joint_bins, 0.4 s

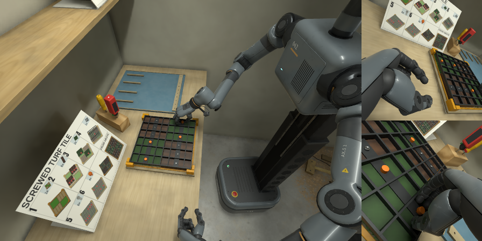R joints 19 31 -54 98 -1 -64 58, 546 -96 913, 3 -9 -100, 100 10 2, 25, tips 16 26 124, 25 68 124, 6 67 125, -13 40 66. L joints 36 68 -83 48 10 67 134, 543 404 1009, -16 -90 -41, -98 10 18, 11, tips 17 -27 123, 25 -65 125, 6 -44 75, -13 -40 67. Torso joints 828. Base. Camera 587 563 1726, -3 -63 -77, -100 4 0

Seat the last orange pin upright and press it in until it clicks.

128 129 129 130 129 126 127 66 128 128 128 128 128 128 128 128 128 128 128 128 128 128 128 128 128 128 128 29 128 128 128 128 128 128 128 128 128 128 128 128 128 128 128 128
